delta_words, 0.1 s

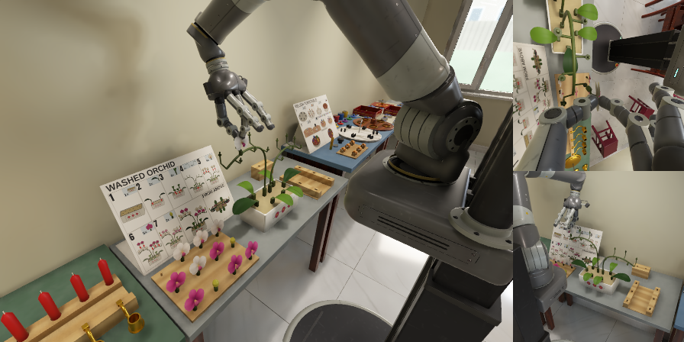R -44 247 686, 33 90 -27, 70 -43 -57, 0, tips 0 -13 175, 30 95 176, 0 9 177, -30 108 170. Base. Camera 642, 1 48 88, 100 -3 0

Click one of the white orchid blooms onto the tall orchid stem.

R left 1 down 5 away 2 tipleft 1t500521489i500500500m500465479r500501499 B500500500
